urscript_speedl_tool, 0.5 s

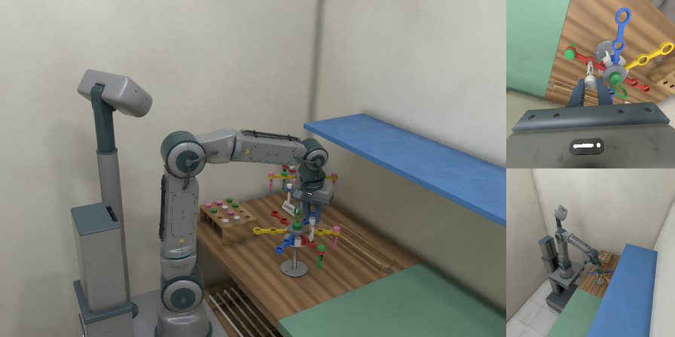R 197 701 1249, 11 98 19, -89 1 45, 21. Base. Camera 934, 1 40 92, 100 -3 0

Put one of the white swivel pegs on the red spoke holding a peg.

speedl(in_tool([0.023, 0.001, 0.109, 0.00, 0.00, 0.00]), a=5)
rq_move(254)
set_base([0.000, 0.000, 0.000])
